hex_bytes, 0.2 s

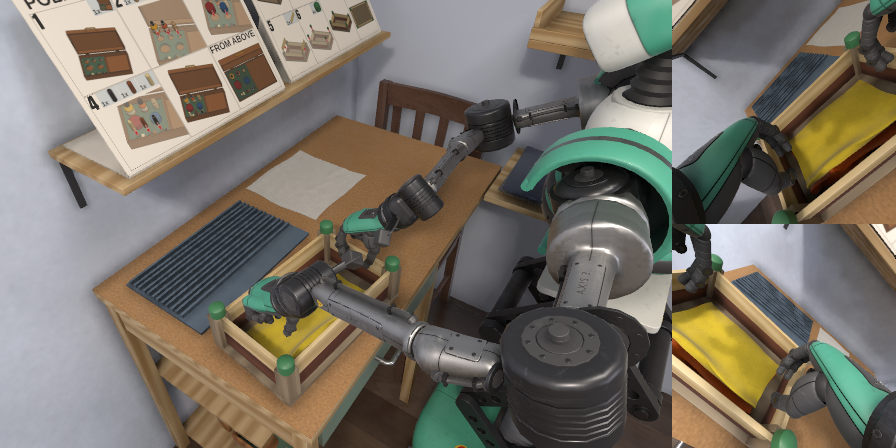R 43 668 673, -2 100 2, -85 -3 53, 26, tips 15 26 125, 23 67 125, 7 67 125, -10 40 66, -21 39 60. L -100 665 510, -2 100 1, 66 2 -75, 26, tips 15 -26 124, 23 -67 125, 6 -67 125, -10 -41 66, -21 -39 59. Base. Camera 1585, 0 65 76, 100 0 0

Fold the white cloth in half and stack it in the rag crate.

7AA7FD723800800800B9680080080080080080080080080080080080080080080085D7E9721800800800BBF800800800800800800800800800800800800800800800800800800
